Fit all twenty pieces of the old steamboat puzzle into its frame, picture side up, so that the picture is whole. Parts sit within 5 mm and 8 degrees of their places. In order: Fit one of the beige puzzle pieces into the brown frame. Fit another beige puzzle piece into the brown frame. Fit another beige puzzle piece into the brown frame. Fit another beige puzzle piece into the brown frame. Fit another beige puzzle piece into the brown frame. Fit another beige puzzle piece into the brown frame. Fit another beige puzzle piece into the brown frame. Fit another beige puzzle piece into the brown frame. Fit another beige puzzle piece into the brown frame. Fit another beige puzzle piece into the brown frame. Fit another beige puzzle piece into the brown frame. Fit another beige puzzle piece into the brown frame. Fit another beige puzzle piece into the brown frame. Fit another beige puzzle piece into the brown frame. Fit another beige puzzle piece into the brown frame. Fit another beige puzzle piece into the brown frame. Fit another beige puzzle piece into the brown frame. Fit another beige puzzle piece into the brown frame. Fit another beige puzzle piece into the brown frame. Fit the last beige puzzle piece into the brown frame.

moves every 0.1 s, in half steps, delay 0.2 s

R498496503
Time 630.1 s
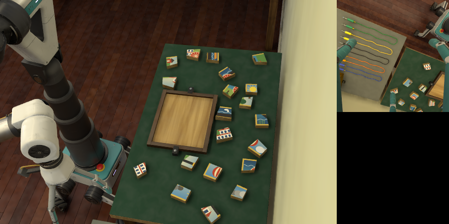C551 R412758384500600500535500594175t500404700i583548700m417548700e323704393

hold
Re500508500
R500496503e501516498
Re504528498
R500494503e507536498
Re510544497
Re510550497
Re512552497
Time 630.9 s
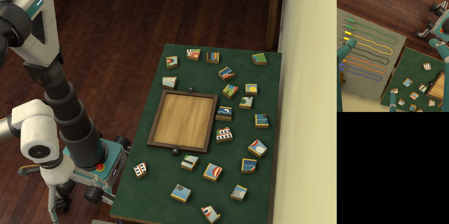C551 R412758384500600500535500594175t500404700i583548700m417548700e324707392

Re514552496
R499498504e515550497
Re514544496
Re511536496
hold
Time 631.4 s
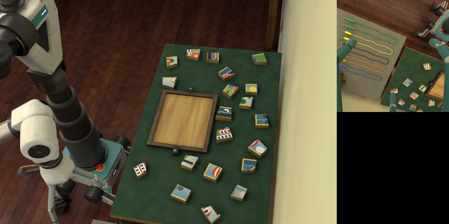C551 R412758384500600500535500594175t500404700i583548700m417548700e327718392

hold
hold
hold
hold
B501504503
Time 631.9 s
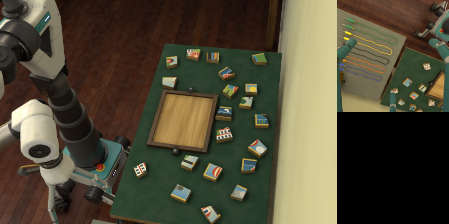C551 R412758384500600500535500594175t500404700i583548700m417548700e329722391

B504514512
B508527522
B512540532
B514551541
B516559547
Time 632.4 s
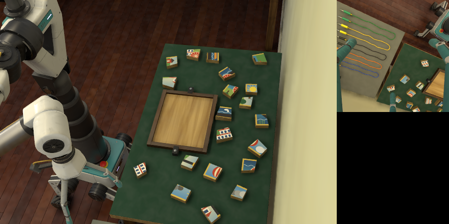C551 R422759391500600501531499595175t500404700i583548700m417548700e337722394

B517563551
B518563553
B517561553
B516557549
B514551543
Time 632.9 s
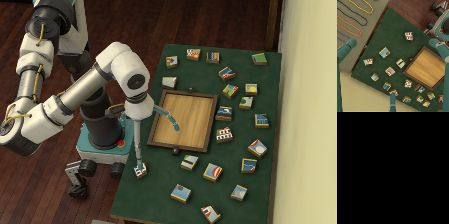C551 R466757435500600500514500599175t500404700i583548700m417548700e379722419

B512542536
B509531527
B505518516
hold
hold
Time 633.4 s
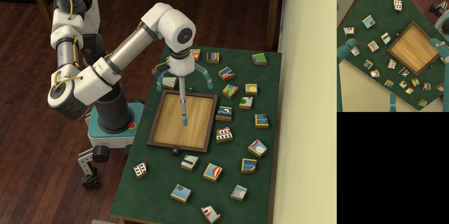C551 R491757469499600500501500600175t500404700i583548700m417548700e409722444

hold
hold
hold
hold
hold
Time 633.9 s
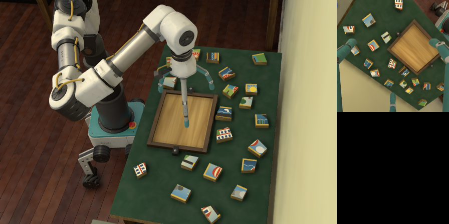C551 R492758467500600501501499600175t500404700i583548700m417548700e410722445

hold
hold
hold
R497496508502510501500t500502500i499499500m501499500
R496496515504522501500t500507500i494497500m506497500
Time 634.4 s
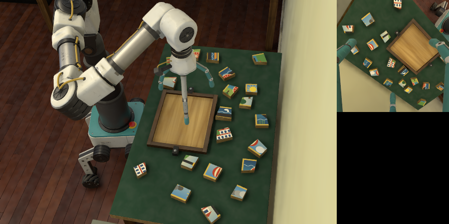C551 R492758469500600500500500600175t500404700i583548700m417548700e411722446

R496494525509540505500t500512500i490494500m510494500
R497494533513556506500t500511500i490495500m510495500
R495494542515570510500t500511500i491495500m509495500
R496494548516580512500t500511500i491495500m509495500
R496494550518586516500t500511500i491494500m509494500
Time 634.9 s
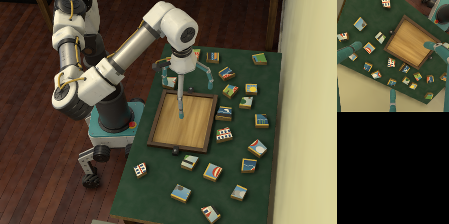C551 R491757472498600505523495597152t500418700i571541700m429541700e412722446

R495494552518588519500t500503500i496498500m504498500
R495494552517590521500t500516501i480488501m520488501
R495494552516590525500t500503500i497499500m503499500
R495494552515588527500t500511500i488493500m513493500
R495494552515588530500t500494499i507504499m493504499
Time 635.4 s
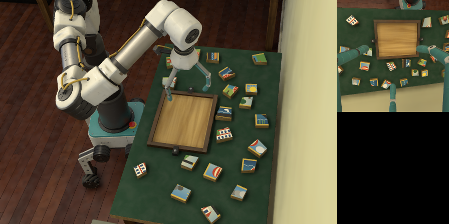C551 R490757483493598519574492567110t500437701i552530701m448530701e414723447

R493494553512586533500i506503499
R493494551511584534500
R493494548510578533500
R495494542509568530500
R495496532507552523500
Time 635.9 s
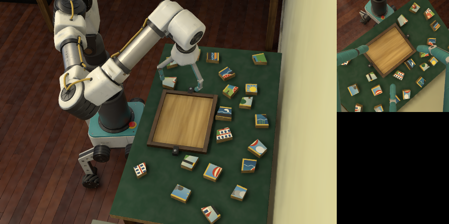C551 R489756494489594533599507514123t500432700i559534700m442534700e416724447

R497496523505536517500
R497498513503520510500
hold
hold
R498496503
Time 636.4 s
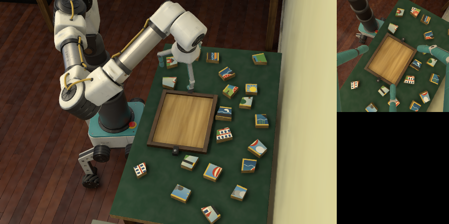C551 R489755499487591540597520485123t500432699i559534699m442534700e416724447

hold
R498496503500500500500
R501492511502498501500t500505500i496498500m504498500
R507484523502494501500
R518472545504488501500t500505500i495497500m504498500e550504514
R526460567506482502500t500505500i496497500m504498500
R529456574508480503500t500501500i499499500m501499500
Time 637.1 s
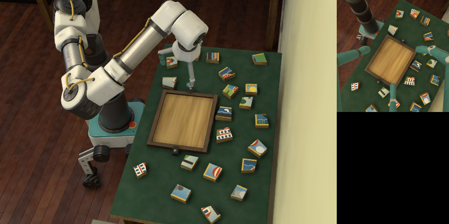C551 R489754501486590541597522486115t500436699i555532699m445532700e418724447

R524460563508482503500t500511500i487492500m513492500
R517472544t500502500i498499500m502499500e545496517
R507482523t500509500i490494500m510494500e519492508
Rt500496500i505503500m495503500
hold
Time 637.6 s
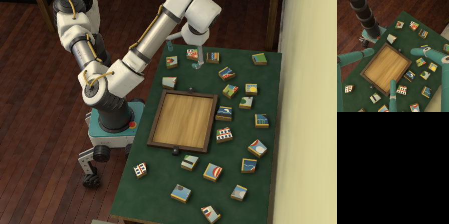C551 R494747512479588543597524497097t500444700i547527700m453527700e432725452

R498498503i506504500
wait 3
R496496505
R495496506
hold
hold
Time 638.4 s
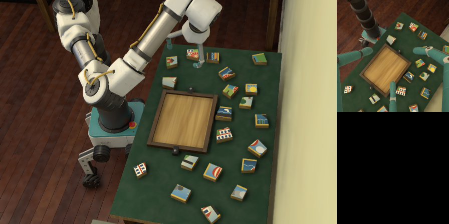C551 R494747513479588543597524498104t500441700i551529700m449529700e433724453

hold
R499510492498498499500t500501500i499500500
R503526477495498496500t500507500i494497500m505497500
R507552455492498494500t500512500i490494500m510494500
R511574437488498493500t500512500i490494500m510494500
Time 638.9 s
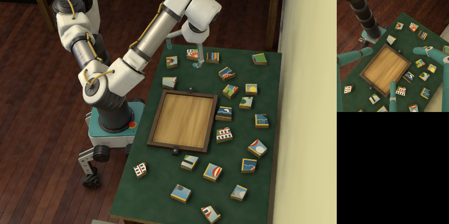C551 R494747513479588543597524498103t500442700i550529700m449529700e433724453

R515594420485496490500t500512500i490494500m510494500
R518608410481496488500t500504499i495497499m505497499
R518616402481496488500t500516497i479488496m521488496
R519618398479496488500t500502500i498499500m503498500
R519618398479494488500t500510499i489493498m512493498
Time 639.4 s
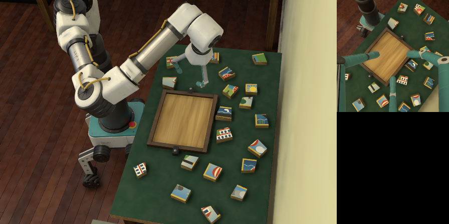C551 R498764498484592535598518498069t500459699i535520699m464521699e427727450

R519620398479494488500t500494502i508505502m492505502
R521620399479494488500
R519620398479496488500t500493501
R519618398479496488500
R519618398479496488500i501500500
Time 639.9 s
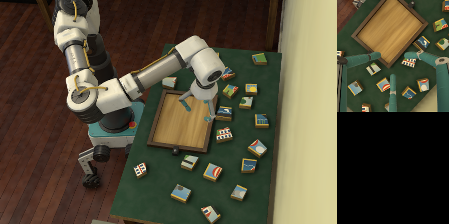C551 R503789477489597522599511500064t500462700i533519699m467519700e420730448

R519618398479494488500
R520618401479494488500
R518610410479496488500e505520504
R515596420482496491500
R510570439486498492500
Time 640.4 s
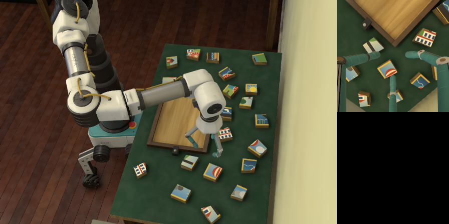C551 R507811457495599510600504502066t500460700i534520700m466520700e418734448

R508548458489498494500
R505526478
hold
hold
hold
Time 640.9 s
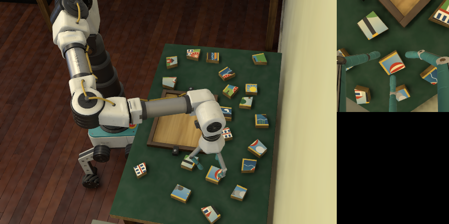C551 R510826444500600501600500504066t500460700i534520700m466520700e419737449

hold
R503496492500498500500
R509496482
R519496466500494500500
R526496457498494499500
R525496459498494499500
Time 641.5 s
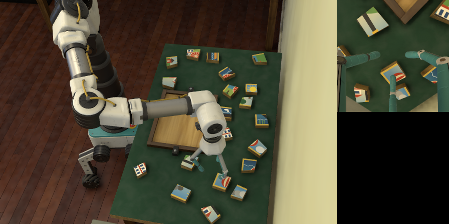C551 R511827442500600500600500504066t500460700i534520700m466520700e419737449

R520494468498496499500
R511494483
R503496492
hold
hold
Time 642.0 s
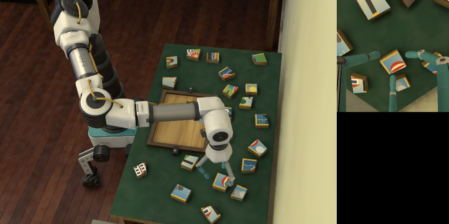C551 R516826435500600500600500508066t500460700i534520700m466520700e424740451

hold
R505502494499498502500
R510510487499496502500
R510518487
R505522494
R500522497
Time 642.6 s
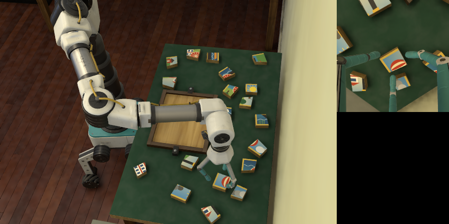C551 R516827434500600500600500509066t500460700i534520700m466520700e426741452

R499520502
R499514502
hold
hold
Rt500503500i497499500m503498500
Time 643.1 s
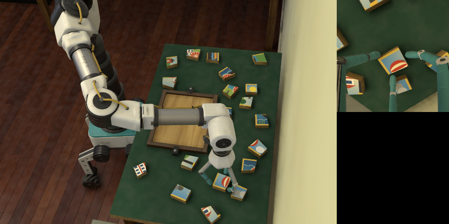C551 R517832432500600500600500510066t500460700i534520700m466520700e428743453

R498498503t500508500i496497500m504497500
Rt500505500i496497500m504497500
Rt500505500i496497500m505497500
Rt500501500i495498500m501500500
Rt500504499i495498499m504498499
Rt500506498i493496498m508495498
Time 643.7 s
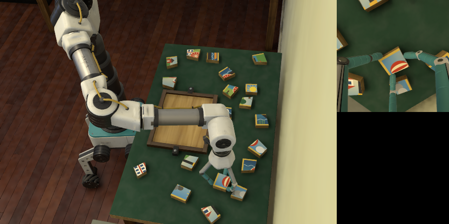C551 R517833433500600500600500510056t500467700i529517700m469518700e428743453

Rt500506499
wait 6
R499484502
R496472502501500498500
R498456503501498498500
R495446506501496498500
R492448514500488500500
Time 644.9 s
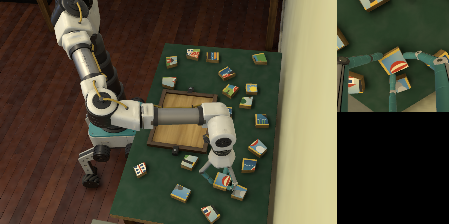C551 R517831432500600500600500510054t500468699i529517699m470517700e428743453

R489454524500476500500
R481466541500456500500
R471474559500438500500
R463486576500418500500
R459490587500406500500
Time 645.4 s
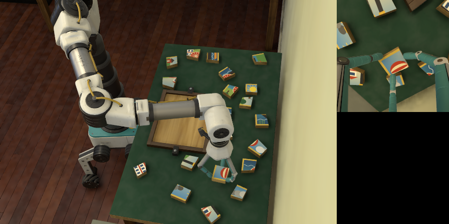C551 R516822436500600500597500525054t500468699i529517699m470517700e424739451

R457496593500400500500
R456496598500398500500
R454498597500396500500
R454498597500396500500
R456498595500396500500
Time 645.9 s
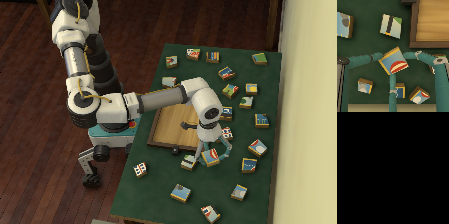C551 R508821453501600500562500578054t500468699i529517699m470517700e416735448

R456498595499398502500
R459502587499404502500
R464508578500416500500
R473512557502436501500
R481514541502456501500
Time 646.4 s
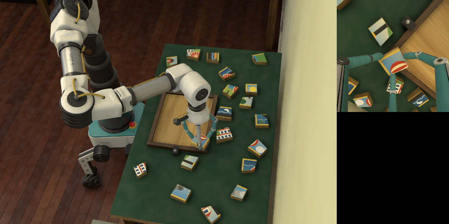C551 R500821470501600499503501600054t500468699i529517699m470517700e412733447

R489510524502476501500
R494506513500488500500
hold
hold
hold
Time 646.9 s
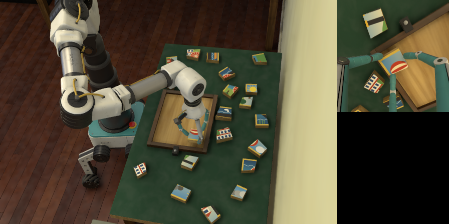C551 R497824478501600500472500596054t500468699i529517699m470517700e411733447

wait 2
R496510499e498494499
R496522499
R495530496
R498528496
R501522496
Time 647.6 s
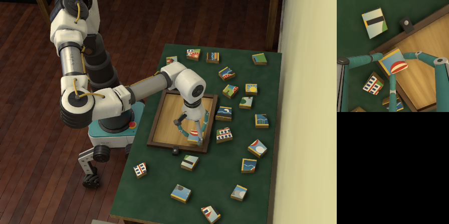C551 R496826478501600500472500596054t500468699i529517699m470517700e411733447

R502514497t500504499i496497499m505496499
Rt500501500i499499500m502499500
Rt500499500i501500500m499500500
R499498502t500499500i501501500m499501500
Rt500498500i501501500m498501500
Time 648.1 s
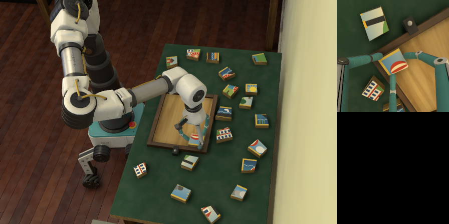C551 R497831477501600500472500596055t500467699i530517700m470518700e412734447

Rt500498500i502501500m498501500
Rt500496500i503502500m497501500
Rm499501500
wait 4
R499480502499502502500
R504464501499504502500
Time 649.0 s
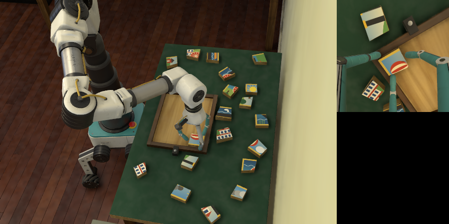C551 R497831477501600500472500596064t500462699i533519699m467520700e412734447

R513454500499512502500
R524454499500522500500t500497500i502501500m498501500
R545462495500542500500i503502500m497501500
R569472490500560500500
R590482487498580499500t500499500
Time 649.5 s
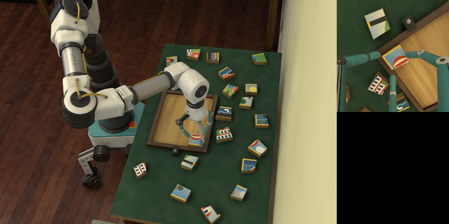C551 R499824476500600500479500598066t500460699i534520699m466520700e413734447

R604490485498590499500
R609494484498598499500
R613494482500600497500e594538546
R613496482500600497500e597532551
R613496482500600497500
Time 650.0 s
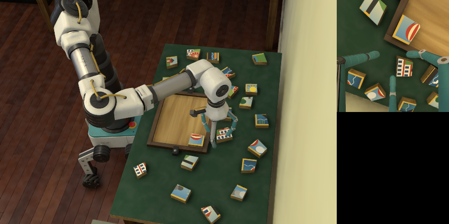C551 R518822473500600500534500594070t500459699i536521699m464520700e426741452

R612496484498600499500
R609498484498600499500
R601504485498592499500
R587514487498580499500
R566522491498560499500
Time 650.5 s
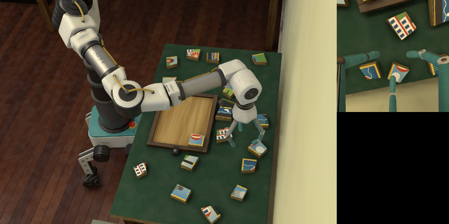C551 R541822469500600500586500550070t500459699i536521699m464520700e447747464

R545526495498542499500
R525520497497524498500
hold
hold
hold
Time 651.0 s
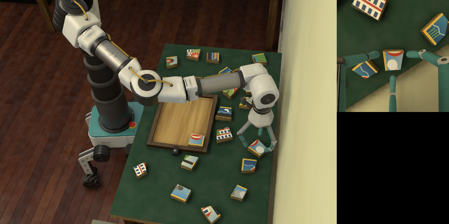C551 R553827467499600500599501517070t500459699i536521699m464520700e460749476

hold
R497512500501502498500
R497524498503502500500
R497532498
R498528499
R499516502
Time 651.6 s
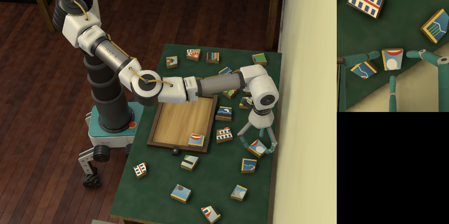C551 R553828467500600500599500515070t500459699i536521699m464520700e461750477

hold
hold
Rt500503500i498498500m503499500
R498498503t500508500i493496500m508496500
Rt500512500i490494500m511494500
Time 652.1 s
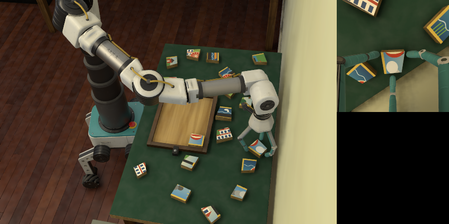C551 R553832466500600500599500515070t500459699i536521699m464520700e461752478

Rt500506500i495497500m504497500
Rt500503499i495496499m503498499
Rt500504498i494495498m505497498
hold
Rm504498499
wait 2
